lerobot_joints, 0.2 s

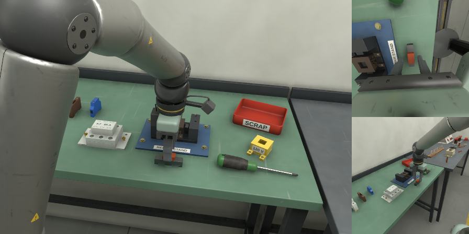R joints 47 16 27 111 -8 55 -106, 449 -180 42, 0 1 -100, -100 0 0, 40. Torso joints 415. Camera -161 -262 535, 84 9 -54, 14 -99 4
{"j1.pos": 46.9, "j2.pos": 16.2, "j3.pos": 26.9, "j4.pos": 110.7, "j5.pos": -8.5, "j6.pos": 55.2, "j7.pos": -106.1, "grip.pos": 36, "t1.pos": 415.3}

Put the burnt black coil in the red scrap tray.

{"j1.pos": 47.8, "j2.pos": 19.2, "j3.pos": 27.9, "j4.pos": 102.4, "j5.pos": -3.9, "j6.pos": 62.5, "j7.pos": -109.1, "grip.pos": 61, "t1.pos": 415.1}
